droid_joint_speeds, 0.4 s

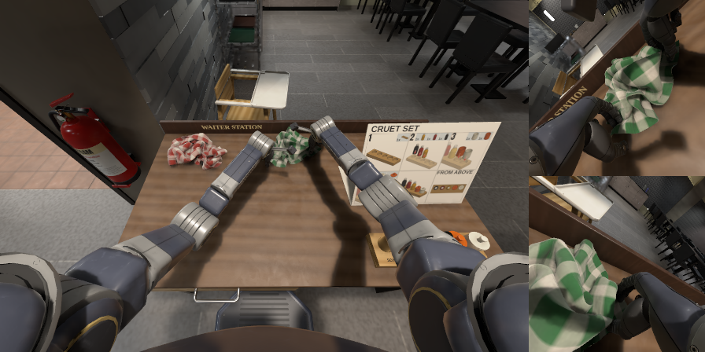R joints 14 59 -55 35 21 -51 42, 720 -219 816, 0 0 -100, 95 -30 0, 36, tips 15 22 124, 24 72 125, 6 72 125, -10 40 66, -22 39 60. L joints -13 45 -24 49 1 -58 27, 643 -19 818, 0 0 -100, -99 15 0, 32, tips 15 -23 124, 24 -70 125, 6 -71 126, -10 -40 66, -21 -39 59. Torso joints 602. Base. Head 0 54. Camera 107 -1 1453, 58 0 -81, 0 -100 0

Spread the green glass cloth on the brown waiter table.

[-0.02, 0.00, 0.00, -0.05, 0.00, 0.03, -0.01, 0.63, 0.000, 0.000, 0.000, 0.000, 0.000, 0.000, 0.000, 0.000, 0.000, 0.000, 0.000, 0.000, 0.000, 0.000, 0.000, 0.00, 0.00, 0.00, -0.02, 0.00, 0.02, 0.00, 0.67, 0.000, 0.000, 0.000, 0.000, -0.002, 0.000, 0.000, 0.001, -0.003, 0.000, 0.000, 0.000, 0.000, 0.000, 0.000, 0.000, 0.000, 0.000, 0.000, 0.00, 0.00]
